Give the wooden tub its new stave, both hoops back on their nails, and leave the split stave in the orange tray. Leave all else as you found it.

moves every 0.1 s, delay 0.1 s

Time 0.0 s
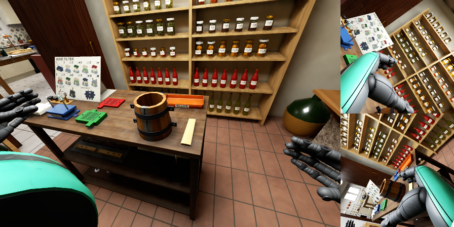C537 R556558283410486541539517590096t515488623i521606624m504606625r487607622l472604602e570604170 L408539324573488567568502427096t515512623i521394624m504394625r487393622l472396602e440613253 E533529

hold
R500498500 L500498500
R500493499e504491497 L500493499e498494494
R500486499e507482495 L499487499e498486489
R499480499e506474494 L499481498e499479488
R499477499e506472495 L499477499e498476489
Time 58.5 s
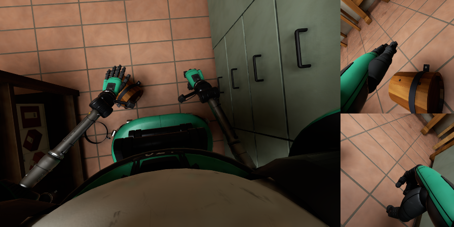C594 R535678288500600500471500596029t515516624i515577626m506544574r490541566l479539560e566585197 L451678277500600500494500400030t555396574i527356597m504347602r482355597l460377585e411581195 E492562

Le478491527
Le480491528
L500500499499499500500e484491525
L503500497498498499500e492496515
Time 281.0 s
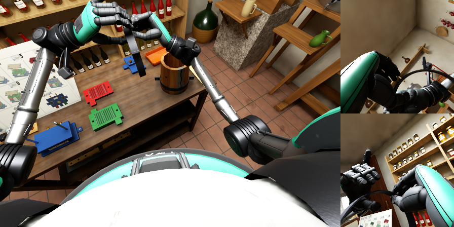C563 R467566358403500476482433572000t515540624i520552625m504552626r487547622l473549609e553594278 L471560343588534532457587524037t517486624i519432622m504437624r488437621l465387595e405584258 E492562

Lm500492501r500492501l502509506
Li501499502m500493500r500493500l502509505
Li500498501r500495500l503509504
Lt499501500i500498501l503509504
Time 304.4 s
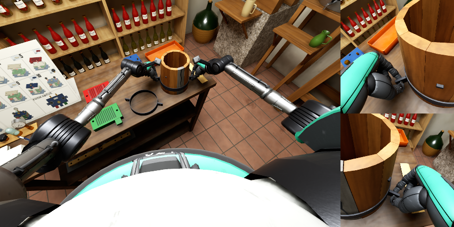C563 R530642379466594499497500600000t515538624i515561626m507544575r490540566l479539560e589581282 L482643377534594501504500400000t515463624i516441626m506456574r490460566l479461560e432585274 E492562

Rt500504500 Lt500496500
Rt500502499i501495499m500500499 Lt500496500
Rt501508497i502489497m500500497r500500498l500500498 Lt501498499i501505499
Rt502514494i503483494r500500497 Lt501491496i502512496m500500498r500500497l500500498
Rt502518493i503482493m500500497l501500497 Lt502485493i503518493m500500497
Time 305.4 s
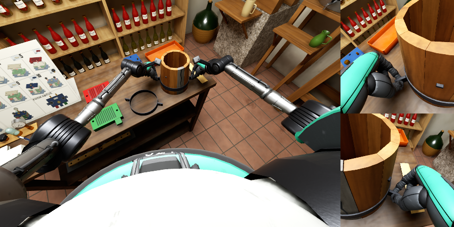C563 R530642379466594499497500600000t516543624i517558625m507544569r490540561l479540555e589581282 L482643377534594501504500400000t515458623i516442625m507456570r490460562l479460556e433585274 E492562

hold
Rt502516493m500500497r500501497l500501498 Lm500500497r500499497l500499498
hold
L500499499
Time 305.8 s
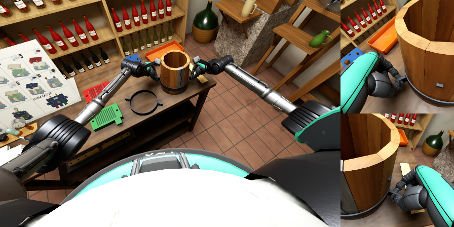C563 R530642379466594499497500600000t516543624i517558625m507544565r491541558l479541553e589581282 L482643376534594501504500400000t515458623i516442625m507456566r490459558l479460553e432585274 E492562

R499499499m500501498r499501499l500501499 Lm500500497r499499498l500499498
hold
L500499499
Rr500501499l500500499 Lm500499499r500498499
hold
R500498498 L500498499
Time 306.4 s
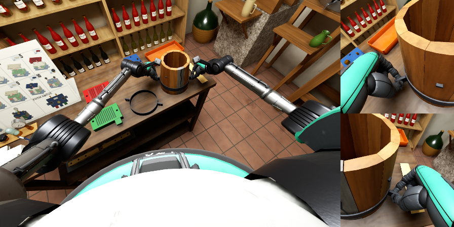C563 R530642379466594499497500600000t516543624i517558625m507545563r490542556l478542551e589581281 L482643376534594501504500400000t515458623i516442625m507455563r490458556l478458551e432585274 E492562

R500496499 L500496499
R500494499 L500494499
R500490499 L500490499
R500486499 L500486499
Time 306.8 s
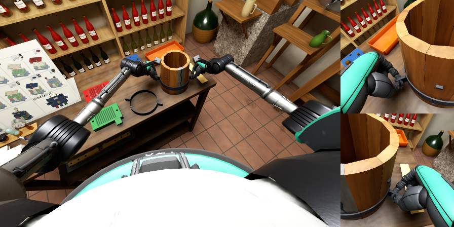C563 R530641378466594499497500600000t516543624i517558625m507545563r490542556l478542551e590581281 L482642376534594501504500400000t515458623i516442625m507455562r490457556l478458551e432585274 E492562

R500483500 L501483500
R500483500 L501483500
R499487500 L501486500
R499492500 L500491500
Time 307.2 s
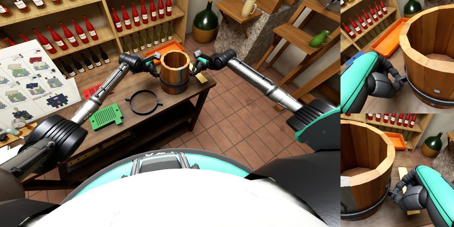C563 R530634379466594499497500600000t516543624i517558625m507545563r490542556l478542551e592579282 L482636376534594501504500400000t515458623i516442625m507455562r490457556l478458551e430585274 E492562

R499496500
hold
R500499499
hold
hold
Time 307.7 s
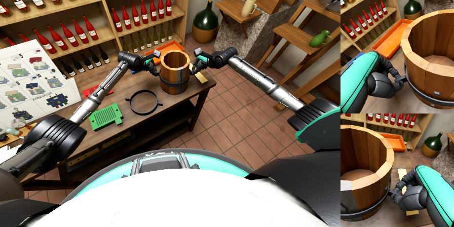C563 R530633378466594499497500600000t516543624i517558625m507545563r490542556l478542551e592579282 L482634376534594501504500400000t515458623i516442625m507455562r490457556l478458551e430585274 E492562

R500495499 L501494499
R500490499 L501489499
R500484499 L501484499e494496503
R500482500 L501482499
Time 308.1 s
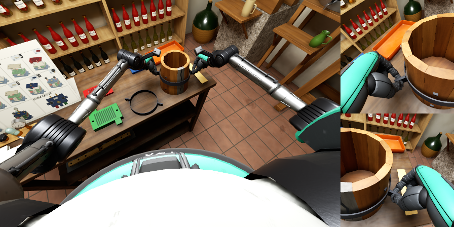C563 R531631378466594499497500600000t516543624i517558625m507545563r490542556l478542551e593578282 L482632376534594501504500400000t515458623i516442625m507455562r490457556l478458551e430584274 E492562

R500480500 L501480500
R499480500 L501481500
R499480500 L501481500
R499480500e505492503 L501481500
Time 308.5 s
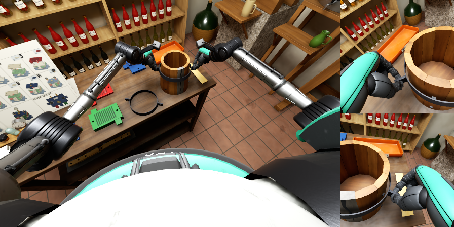C563 R531623378466594499497500600000t515543624i517558625m507545563r490542556l478542551e595576282 L482624376534594502504500400000t515458623i516442625m507455562r490457556l478458551e427583275 E492562

R499479500t503516493r500501500e506491504 L501478500
R499477499 L501476500
R500474499 L501473500
R499471500 L501470500
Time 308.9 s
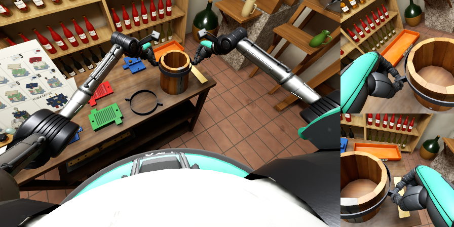C563 R531614378466594499497500600000t516543624i517558625m507545563r490543556l478542551e597573283 L482616376534594501504500400000t515458623i516442625m507455562r490457556l478458551e426581276 E492562

R499470500 L501470499
R499472500 L501472500
R499478500 L501479500
R499486500 L501485500
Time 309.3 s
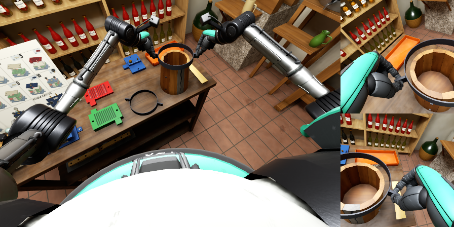C563 R531603378466594499497500600000t516543623i517558625m507545563r490543556l478542551e598570285 L482605376534594502504500400000t515458623i516442625m507455562r490457556l478458551e425579278 E492562

R499493500
hold
hold
hold
R497496494 L499496494
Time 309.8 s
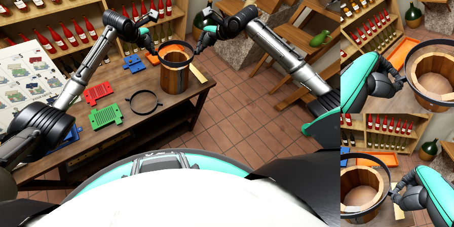C563 R531601378466594499497500600000t516543623i517558625m507545563r490543556l478542551e598569286 L482602376534594501504500400000t515458623i516442625m507455562r490457556l478458551e425578279 E492562

R494492487 L496492488500501500500
R488486475500501500500 L490486478500502500500
R483481465500502500500 L485480470500503500500
R477480459500503500500 L479480464
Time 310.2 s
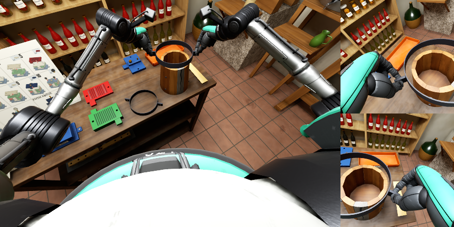C563 R528597372466594499498500600000t516543623i517558625m507545563r490543556l478542551e600569284 L479598370533594501502500400000t515458623i516442625m507455562r490457556l478458551e421579276 E492562

R472483459500503500500 L475482463499503499500
R466488461 L469489465499503499500
R462493463499502500500 L464494469499504500500e466498471
R459499466499502500500t504516493 L461499471e466496469
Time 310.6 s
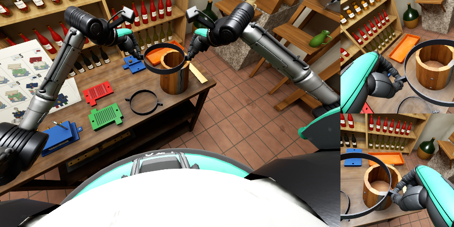C563 R517591356466594501502499600000t516543623i517558625m507545563r490543556l478542551e601570282 L468592357534594500499501400000t515458623i516442625m507455562r490457556l478458551e410581268 E492562

R459503468500502500500 L461502473499503500500
R462510472500502500500 L464510477499503499500t502486495
R466516477500503500500 L468516482499504500500
R471525483e480515500 L473525488500504500500
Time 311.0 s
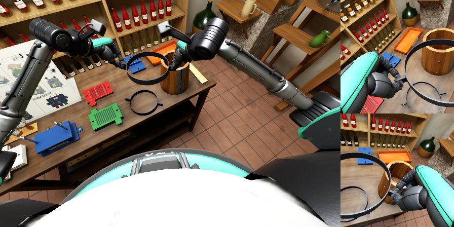C563 R502593345466594502505499600000t516543623i517558625m507545563r490543556l478542551e593576285 L453595347534594499496500400000t515458623i516442625m507455562r490457556l478458551e398580255 E492562

R475533488500502501500e484514497 L477533493500503500500
R480541494500503501500 L482542499499503500500
R484547498500503500500 L485547503499503500500
R486550500500502500500 L487550505500503500500
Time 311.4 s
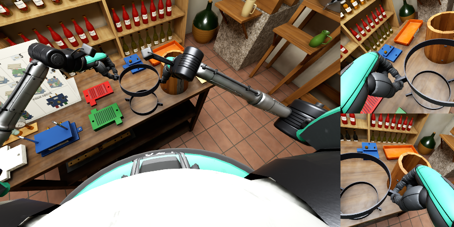C563 R492607341466594503509500600000t516543623i517558625m507545563r490543556l478542551e585582284 L444608345533594496491499400000t515458624i516443625m507455562r490457556l478458551e393580246 E492562

R486550501500502500500 L488551505
R488549501500502500500e487512492 L489550505500502500500
R490547501500502500500e488510493 L490549504500502500500
R493544500e490508492 L494545502
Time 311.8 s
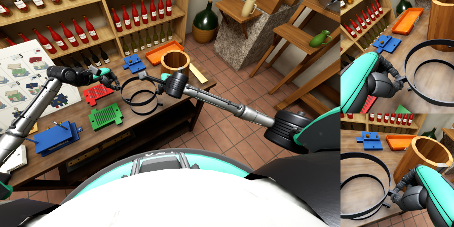C563 R487627341466594504512500599000t516543623i517558625m507545563r490543556l478542551e580588280 L439628347534594495488499401000t515458624i516443625m507455562r490457556l478458551e396583244 E492562

R497539499e493507492 L497540500
R500529499 L500530499
R500520500 L500522499
R500511500 L500513500
